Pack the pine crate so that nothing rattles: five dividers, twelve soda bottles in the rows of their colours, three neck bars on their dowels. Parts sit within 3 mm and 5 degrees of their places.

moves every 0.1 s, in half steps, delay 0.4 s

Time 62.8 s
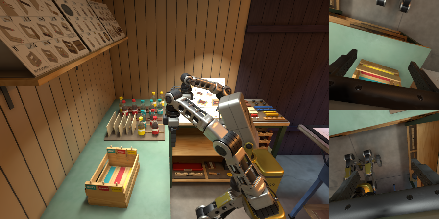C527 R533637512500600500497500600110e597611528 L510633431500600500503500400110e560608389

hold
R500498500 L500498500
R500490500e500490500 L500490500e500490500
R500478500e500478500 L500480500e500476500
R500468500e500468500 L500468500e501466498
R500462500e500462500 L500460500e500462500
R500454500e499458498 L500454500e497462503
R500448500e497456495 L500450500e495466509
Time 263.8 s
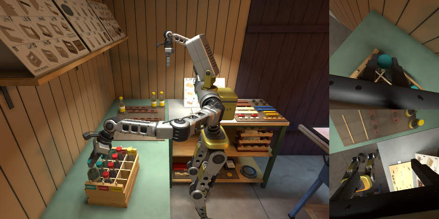C527 R507584610500600500501500600110e571557625 L415654404448582477460500592028e516610412

L501514502
L502504501
L500500500
hold
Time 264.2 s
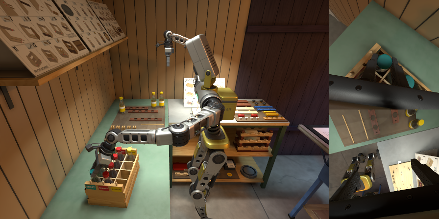C527 R507584610500600500501500600110e571557625 L415666404448582477460500592028e516614412

hold
L500502500500500500510
L500502500500500500509
hold
hold
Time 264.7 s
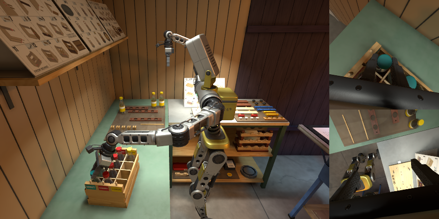C527 R507584610500600500501500600110e571557625 L416667404448582477460500592028e516615412

L500496500
L500474500
L501450504
L499440525500506500500
L494444550500512500529e494470507
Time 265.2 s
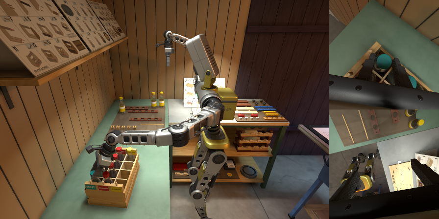C527 R507584610500600500501500600110e571557625 L415667405448582477460500592037e516615412

L491466576500516500500
L489490597500520500500
L489502605500522500500
L489504605500522500500
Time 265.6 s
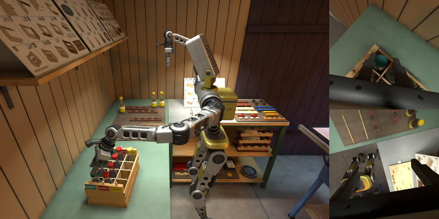C527 R507584610500600500501500600110e571557625 L415655410447582480464500593048e516609412

L489504605500522500500
L489504603500522500500
L490504601501522498500
L490504593501520498500
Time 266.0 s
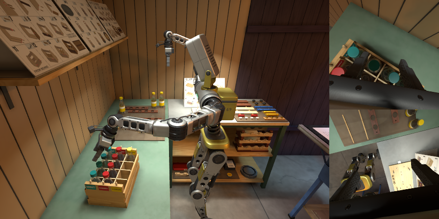C527 R507584610500600500501500600110e571557625 L413654429445582487478500597066e512609417

L492502573500516500500
L494502550502510501500
L497500526502506501500
L500500508
